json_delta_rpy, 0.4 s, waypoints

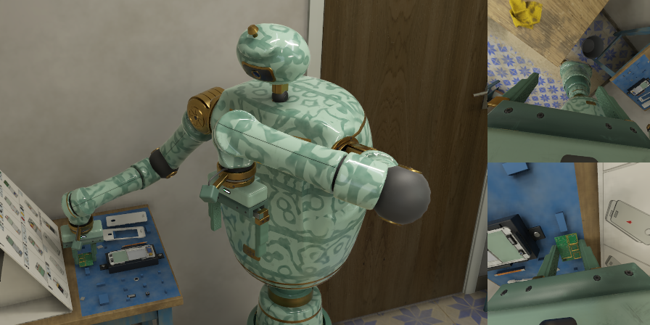R 342 -497 21, -6 -17 -98, 90 -43 2, 39. L 368 184 436, 0 0 -100, 0 -100 0, 110. Base. Camera 1017 880 1074, -62 -64 -45, -72 69 -1

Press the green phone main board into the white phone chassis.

{"right": {"position": {"x": -35.3, "y": 36.5, "z": 44.6}, "rotation": {"roll": 5.1, "pitch": -1.5, "yaw": -0.1}, "grip": 0.33}, "left": {"position": {"x": -0.4, "y": 0.1, "z": 0.2}}}
